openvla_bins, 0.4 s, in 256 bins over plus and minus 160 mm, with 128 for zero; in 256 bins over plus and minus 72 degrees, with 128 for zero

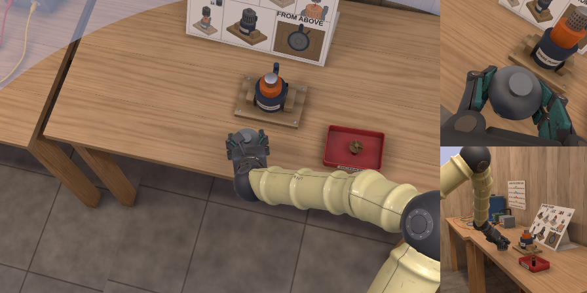R 70 -11 1554, -1 -41 91, 99 -12 -4, 67. Camera 1507, -8 -37 -92

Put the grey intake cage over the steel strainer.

128 127 124 128 128 128 132
